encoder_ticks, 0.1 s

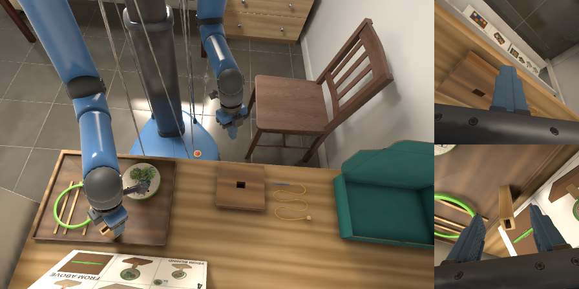R joints -13 18 87 -14 -99 67, 564 -162 132, 14 -22 -97, 84 54 0, 62. L joints 2 -27 129 -5 -88 18, 325 242 112, 25 9 -96, -35 94 0, 0. Torso joints 772. Base. Camera 727 65 857, -44 14 -89, 18 98 6
1904,2252,3035,1885,921,2808,62,2066,1745,3516,1992,1050,2258,0,772,0,0,2048

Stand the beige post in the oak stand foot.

1903,2253,3033,1885,922,2809,48,2068,1746,3515,1994,1048,2255,1,772,0,0,2048
